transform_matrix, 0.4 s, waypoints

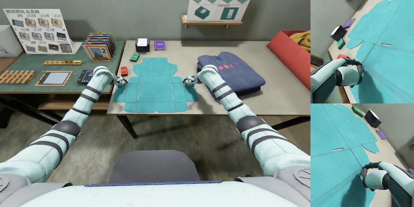R 587 -242 810, -9 -2 -100, 96 25 -9, 0, tips 28 66 79, 24 95 100, 4 34 54. L 589 212 810, -8 2 -100, -96 26 9, 0, tips 27 -65 79, 24 -95 101, 4 -34 54. Base. Head -1 52. Camera 128 -2 1359, 52 -1 -86, -2 -100 0
right matrix: -0.252 0.963 -0.093 0.587 0.968 0.251 -0.017 -0.242 0.007 -0.095 -0.995 0.810; gripper: 0.000; thumb: 0.028 0.066 0.079; index: 0.024 0.095 0.100; middle: 0.004 0.034 0.054
left matrix: -0.262 -0.961 -0.085 0.589 -0.965 0.261 0.024 0.212 -0.001 0.088 -0.996 0.810; gripper: 0.000; thumb: 0.027 -0.065 0.079; index: 0.024 -0.095 0.101; middle: 0.004 -0.034 0.054
base: 0.000 0.000 0.000
head: -0.023 0.905

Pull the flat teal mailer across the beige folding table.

right matrix: -0.259 0.960 -0.102 0.563 0.966 0.258 -0.026 -0.225 0.001 -0.105 -0.994 0.808; thumb: 0.028 0.065 0.079; index: 0.024 0.091 0.102
left matrix: -0.263 -0.960 -0.099 0.563 -0.965 0.261 0.028 0.224 -0.001 0.102 -0.995 0.807; index: 0.025 -0.091 0.103
